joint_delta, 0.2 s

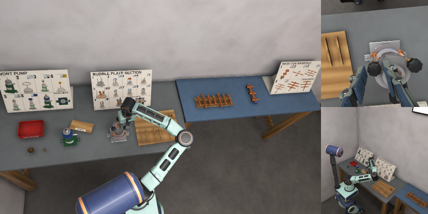R joints 57 74 101 112 109 -94 -132, 463 8 187, 0 1 -100, -15 99 1, 34. Torso joints 352. Base. Camera -142 161 1598, 44 -25 -86, -20 -96 18

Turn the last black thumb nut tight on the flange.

R494519512502483480328500 B500500500
